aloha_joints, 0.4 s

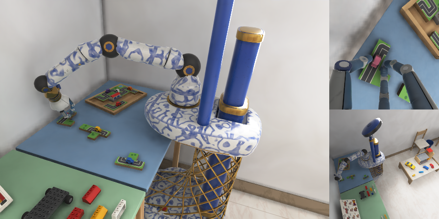R joints -19 72 13 56 137 -71 41, 624 134 782, 4 -49 -87, -100 -8 0, 22, tips 0 -39 146, 8 4 147, -8 5 147. Torso joints 534. Base. Camera -117 944 1436, 23 -83 -51, -95 -31 7
[-0.331, 1.256, 0.227, 0.973, 2.390, -1.235, 0.716, 0.15, 0.000, -0.039, 0.146, 0.008, 0.004, 0.147, -0.008, 0.005, 0.147, 0.534, 0.000, 0.000, 0.000]

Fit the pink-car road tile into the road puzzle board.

[-0.332, 1.288, 0.226, 0.940, 2.386, -1.232, 0.712, 0.00, 0.000, -0.031, 0.146, 0.005, 0.002, 0.147, -0.004, 0.002, 0.147, 0.534, 0.000, 0.000, 0.000]
